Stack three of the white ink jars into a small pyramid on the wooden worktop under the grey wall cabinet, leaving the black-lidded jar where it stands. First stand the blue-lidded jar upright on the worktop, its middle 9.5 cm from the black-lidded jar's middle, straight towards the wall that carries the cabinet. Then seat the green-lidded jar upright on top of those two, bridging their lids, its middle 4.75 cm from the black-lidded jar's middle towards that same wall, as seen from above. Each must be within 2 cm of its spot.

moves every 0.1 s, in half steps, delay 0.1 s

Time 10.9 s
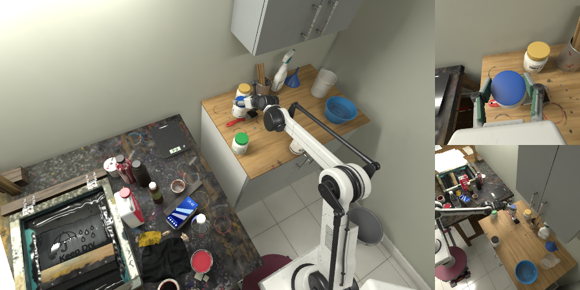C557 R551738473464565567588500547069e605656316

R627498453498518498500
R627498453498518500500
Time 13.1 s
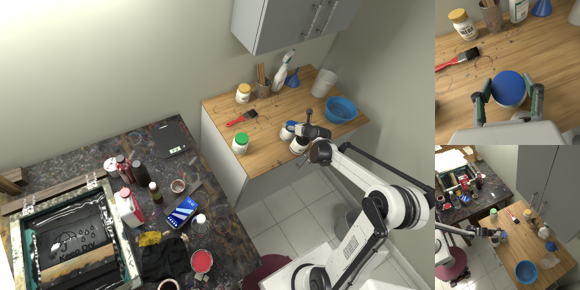C557 R618751447482566573597500524069e624644297

R500500500500500500540
R500500500500500500536
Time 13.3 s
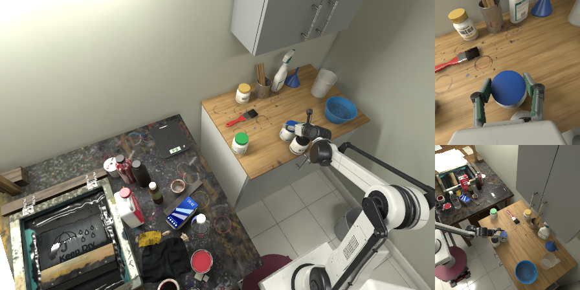C557 R618751447482566573597500524075e624644297

hold
hold
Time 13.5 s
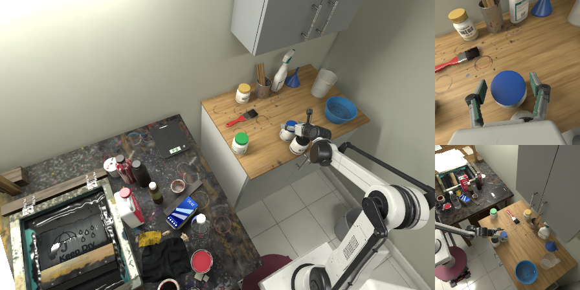C557 R618751447482566573597500524101e624644297

hold
hold
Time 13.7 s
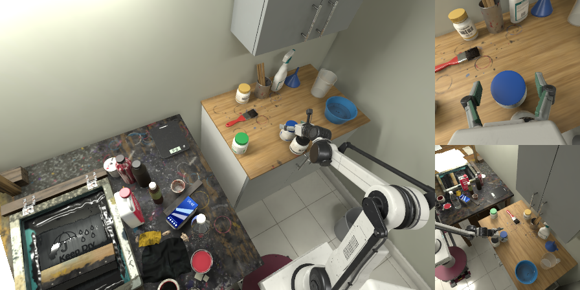C557 R618751447482566573597500524111e624644297

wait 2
R503478488
R504454474
R499428452500498500500
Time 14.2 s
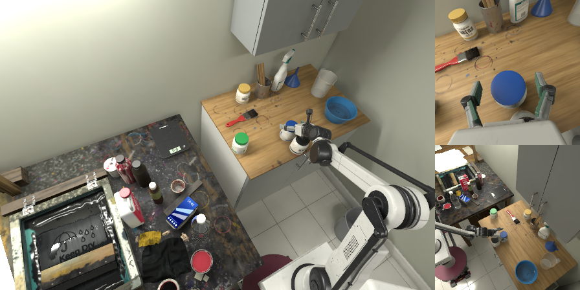C557 R618751447482566573597500524111e624644297

R482418437500494500500
R449432431498488500500
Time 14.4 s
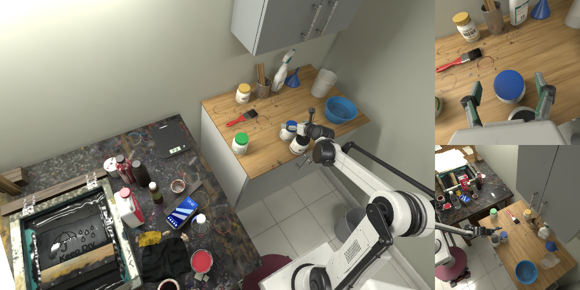C557 R618743442482566573597500525111e624640286

R417452429498484500500
R391476433498480500500
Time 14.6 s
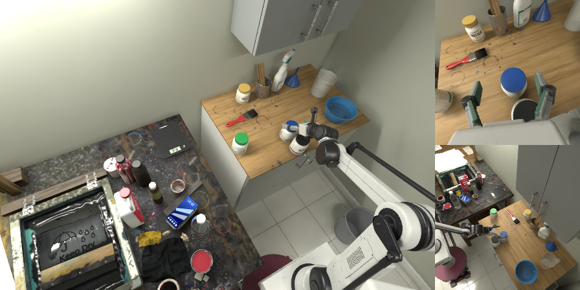C557 R615738437480566572596500527111e623639282

R381486436498476500500
R377492436498474500500
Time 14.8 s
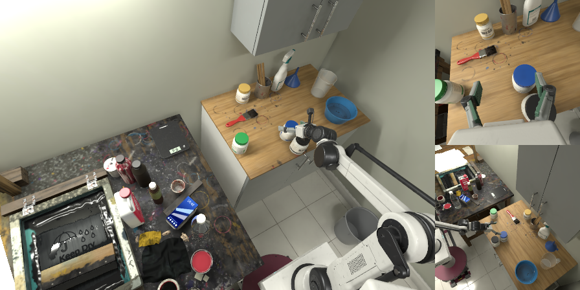C557 R606735432476567571595500532111e622638276

R376494438498474500500
R376494438498474500500
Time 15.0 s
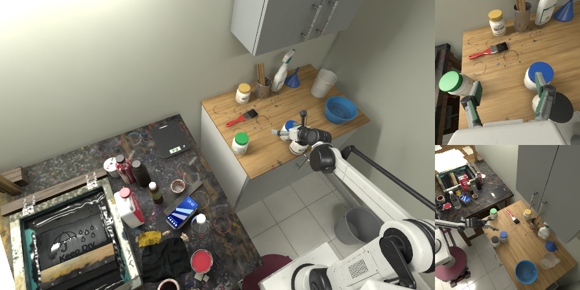C557 R593734425470567568591500541111e620637270

R378494438498474500500
R382494440496474500500
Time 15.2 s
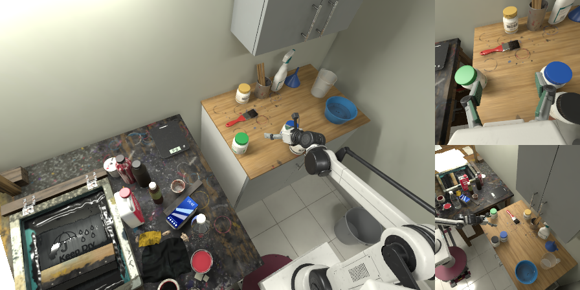C557 R585734421467568566589499546111e620637268

R386496443496476500500
R397502455498480500500
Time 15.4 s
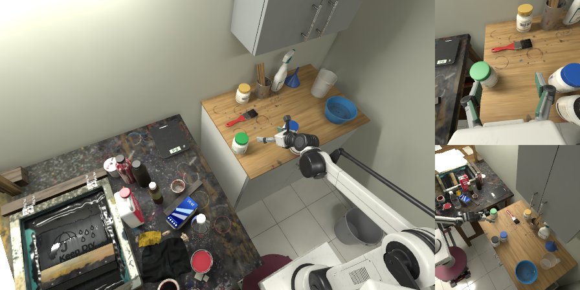C557 R574733415462568563585500552111e620636266

R410510470498486500500
R429518489
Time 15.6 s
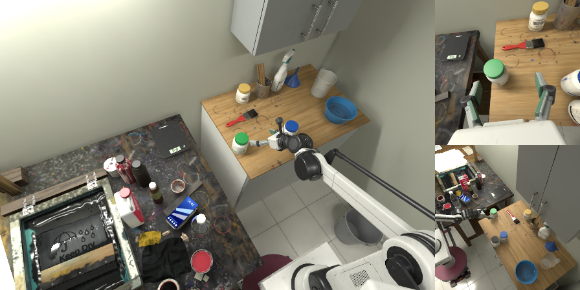C557 R565733411458569559582500558111e619636265

R448522503
R470518508500498502500
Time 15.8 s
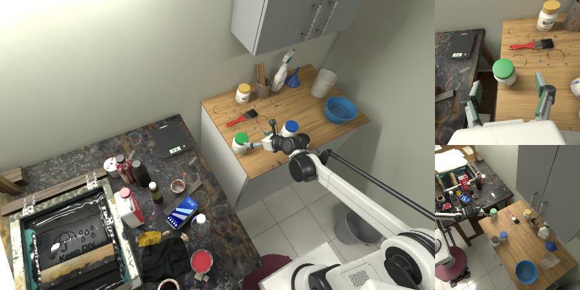C557 R558734409457569558580500560111e618636266

R488510505
R498502502500498500500
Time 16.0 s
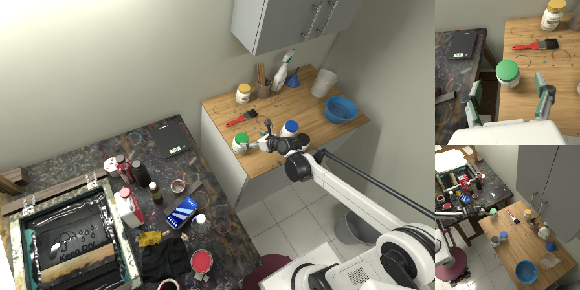C557 R555737410456569558580500560111e617637268

hold
hold
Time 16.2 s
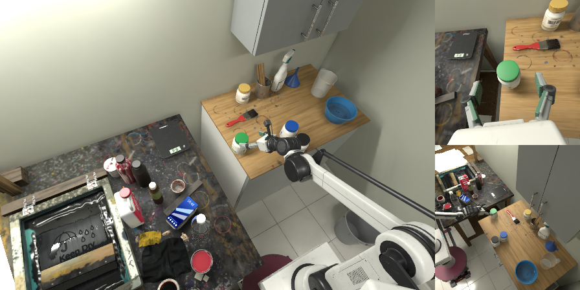C557 R554737410456569557579500561111e617637269

R491516513
R480532525
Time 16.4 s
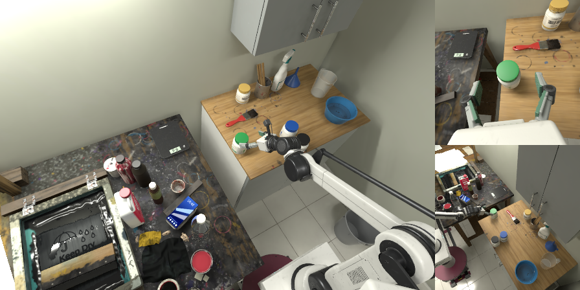C557 R554737410456569557579500561111e617637270

R469548540
R467554544
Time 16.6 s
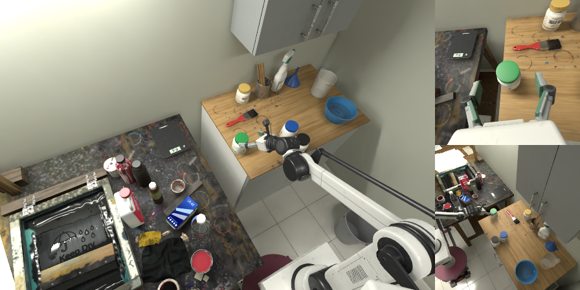C557 R553739412456569557579500561111e616637272

R469550540
R472546536
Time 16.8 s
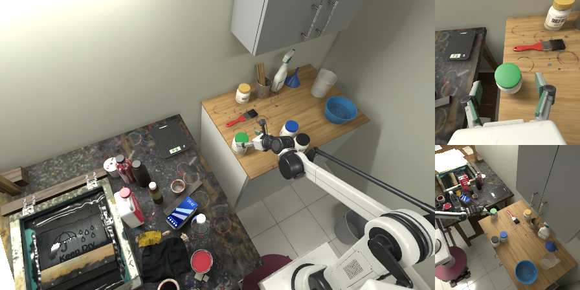C557 R550745417456569557579500561111e612640282

R478534528
R483526521500500500460
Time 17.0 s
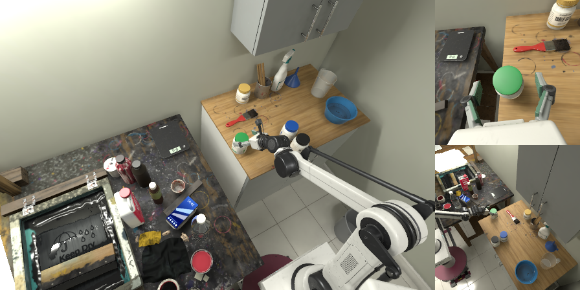C557 R548748419456569557579500561111e611640284

R489516515500500500460
R495510508500500500460
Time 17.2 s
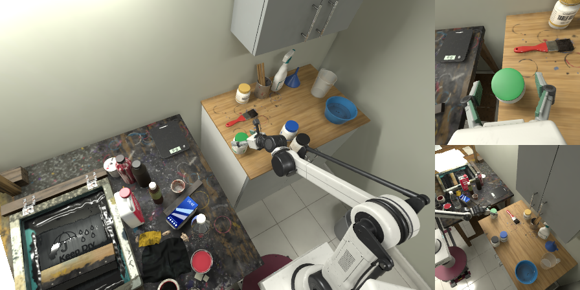C557 R546750421456569557579500561110e610641287

R496506504500500500460
R498502502500500500460
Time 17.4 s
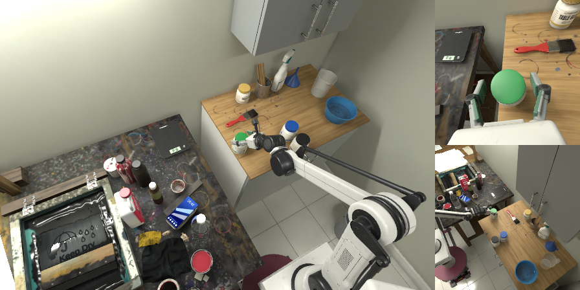C557 R545751422456569557579500561089e609642289

R500500500500500500460
R500496500500500500490
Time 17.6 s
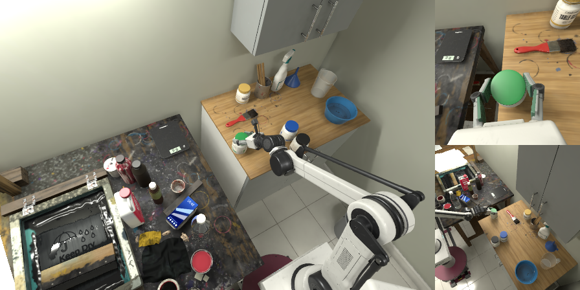C557 R545752422456569557579500561069e609642289

R500478500500500500490
R500456500500500500490
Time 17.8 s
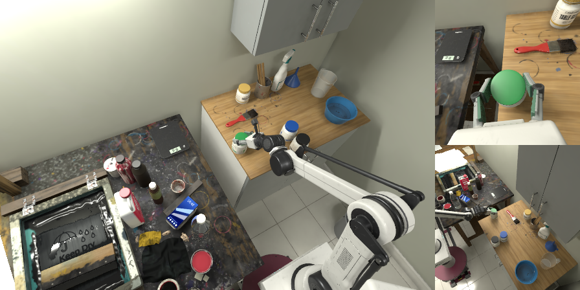C557 R545752422456569557579500561069e609642289

R502434498
R502422498
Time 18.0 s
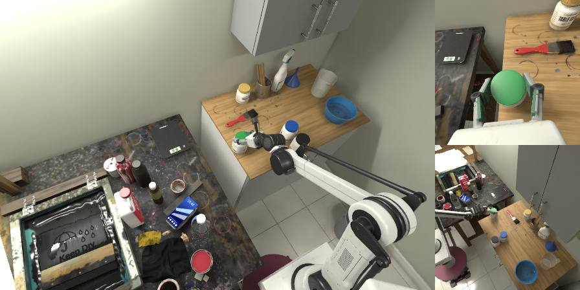C557 R545749422456569557579500561069e609642288

R500426500
R500436500
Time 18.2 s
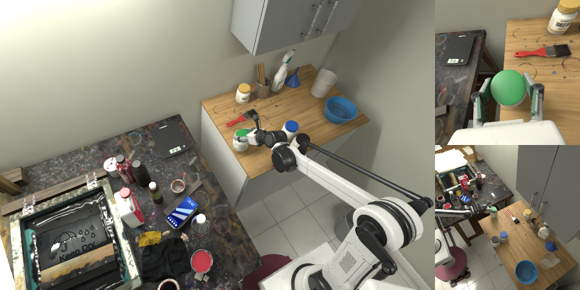C557 R545742422456569557579500561069e611640284

R500460500
R500480500
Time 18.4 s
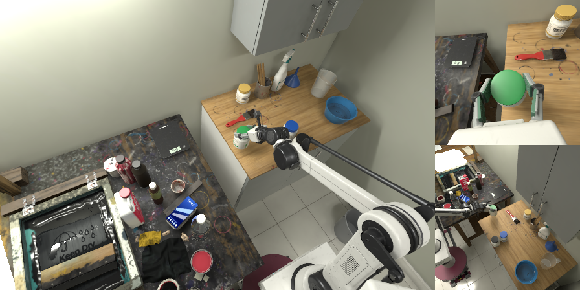C557 R545736422456569557579500561069e612639281

hold
hold
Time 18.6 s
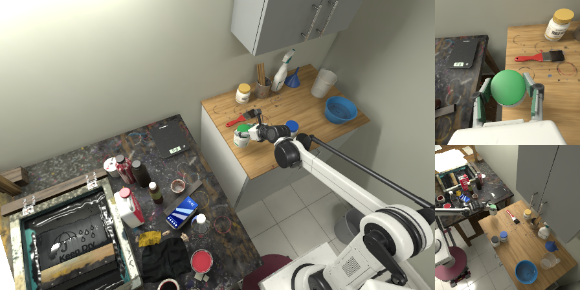C557 R545734422456569557579500561069e612639280

hold
R524490504500504500500
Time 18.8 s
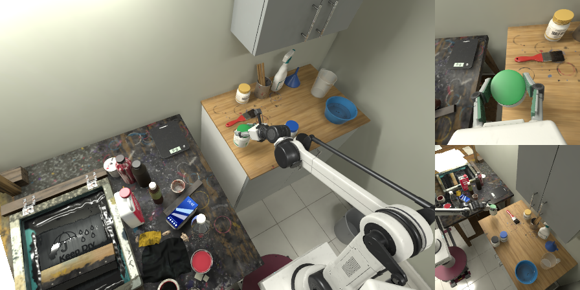C557 R545734422456569557579500561069e612639280

R549478509500508500500
R581464515500512500500
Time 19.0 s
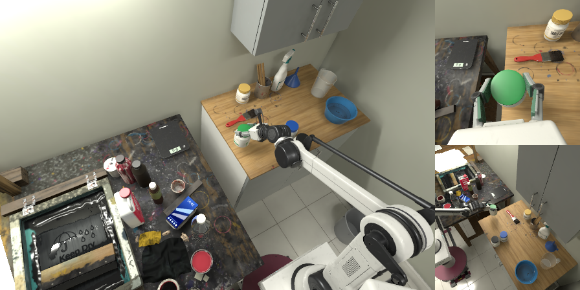C557 R548733423457569558580500559069e613639279

R599458517500516500500
R616454520500520500500
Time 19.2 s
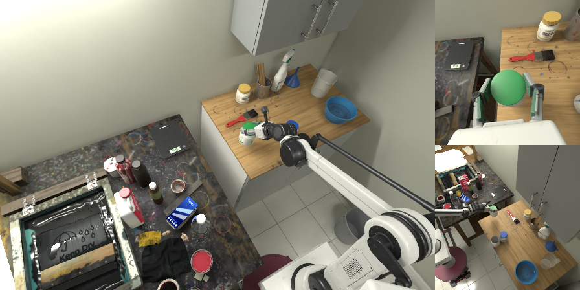C557 R556729425459569560583500556069e615638276

R622450520500522500500
R624450522500524500500
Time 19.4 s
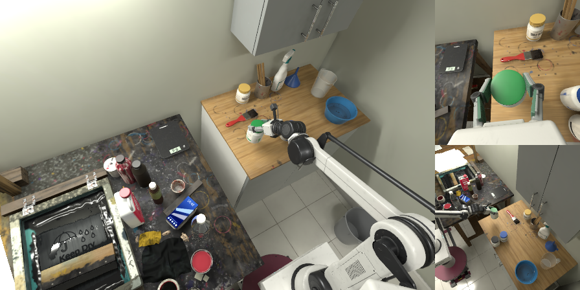C557 R567725426463569562586501551069e617637273

R624450522502526500500
R626454524502526498500
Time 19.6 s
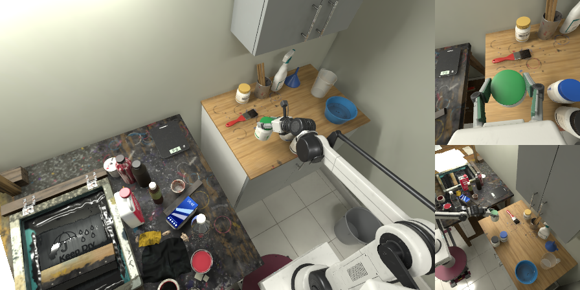C557 R575722428466569564589501546069e618637272

R628460522502526498500
R630468523500526500500
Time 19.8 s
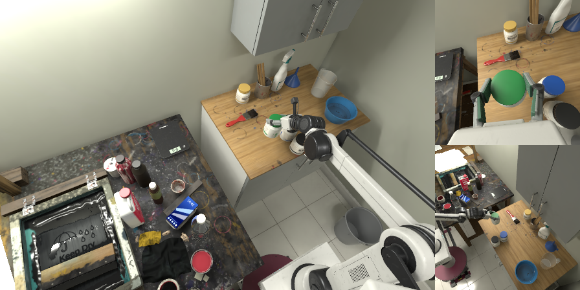C557 R586718430471569566592500539069e620637269

R632476523500524500500
R630486523500522500500
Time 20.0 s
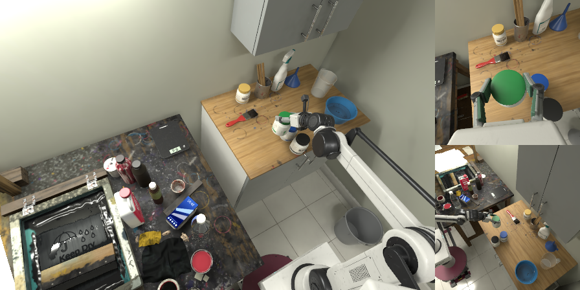C557 R597715432476569568595500532069e621636268

R624498522500520498500
R607514519
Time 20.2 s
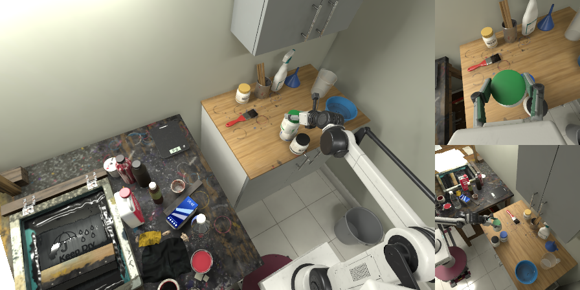C557 R608714434481569570596501526069e622636268

R589528516502508498500
R559542510
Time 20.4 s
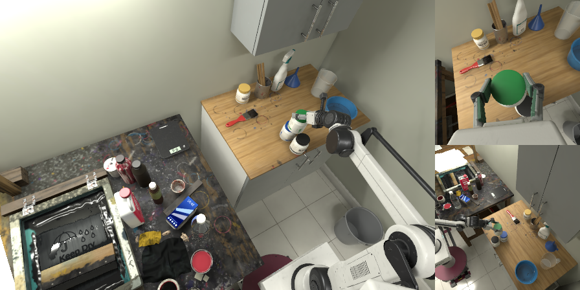C557 R619716436484569570597500522069e623637271

R530548506500502500500
R510544499
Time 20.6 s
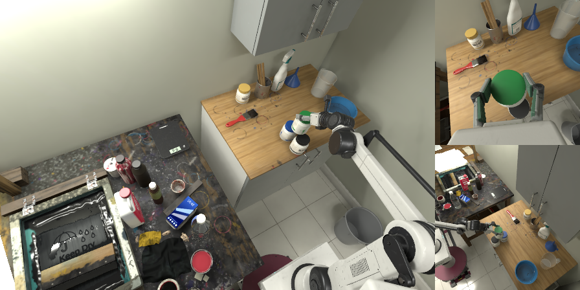C557 R623721436484569571598500522069e623637273

R502532500
R500518500
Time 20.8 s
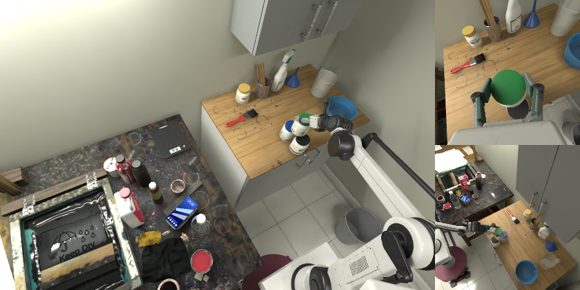C557 R623724437484569571598500522069e624637274

hold
hold
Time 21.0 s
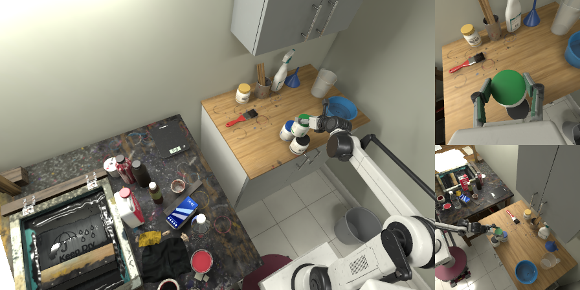C557 R623725437484569571598500521069e624638275

R500500498
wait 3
R500500500500500500540
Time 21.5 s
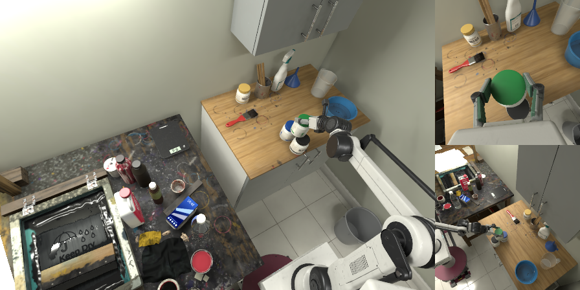C557 R623725436485569571598500521069e624638275

R500500500500500500540
R500500500500500500540
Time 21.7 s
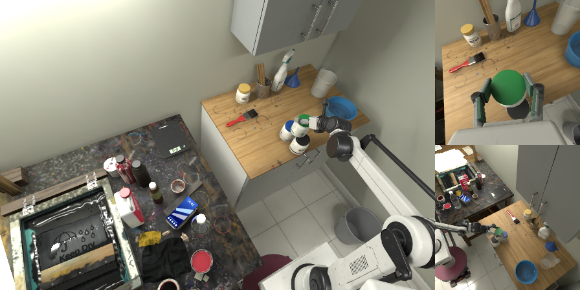C557 R623725436484569571598500521072e624638275

hold
hold
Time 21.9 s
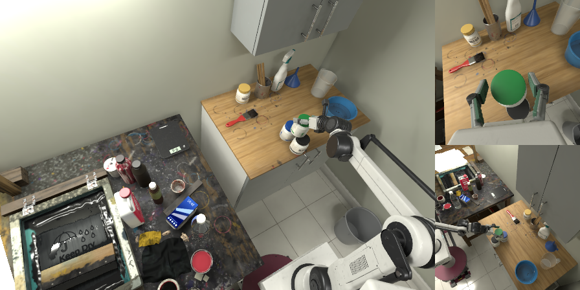C557 R623725436484569571598500521102e624638275

hold
R501490492
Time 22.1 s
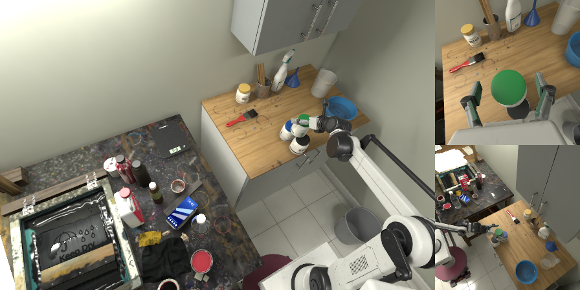C557 R623725436484569571598500521112e624638275

R506470476
R511448453
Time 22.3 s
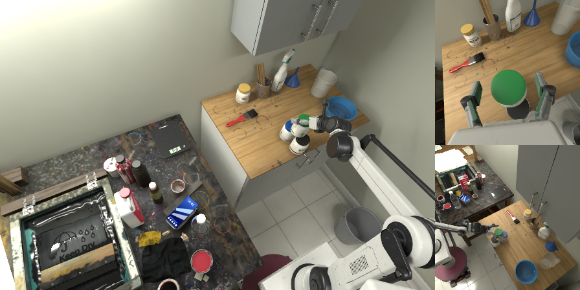C557 R623725436484569571598500521112e624637274

R516432435
R517432423
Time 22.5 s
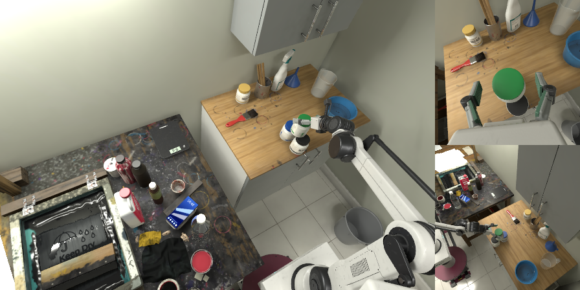C557 R624719432485569571598500521112e623636266

R517442421
R515460425
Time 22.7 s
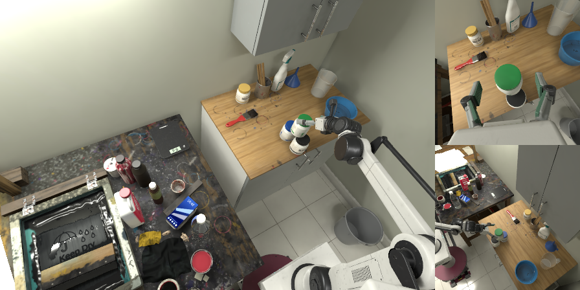C557 R626713425485569571598500521112e622636257

R514476435
R511488453
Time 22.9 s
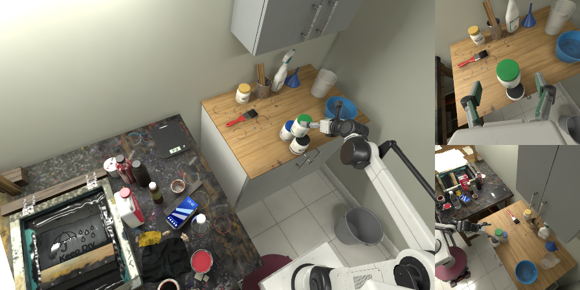C557 R627710420484569571598500521112e622636253

R504496474
R501500492
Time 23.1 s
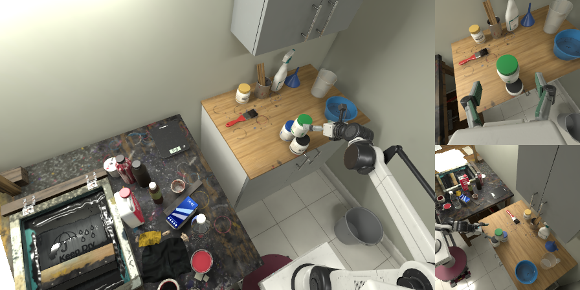C557 R628709415485569571598500521112e621636248

hold
hold
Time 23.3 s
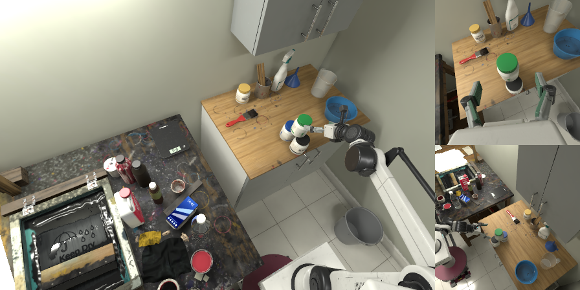C557 R628709414484569571598500521112e621636247

hold
hold
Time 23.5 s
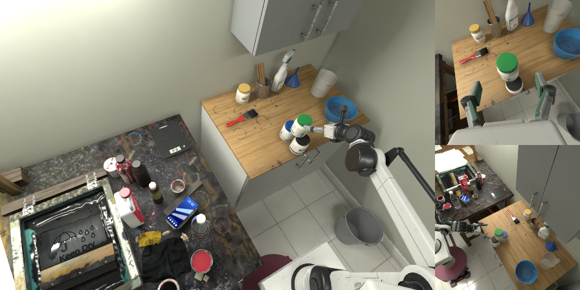C557 R628709413484569571598500521112e621636247

hold
hold
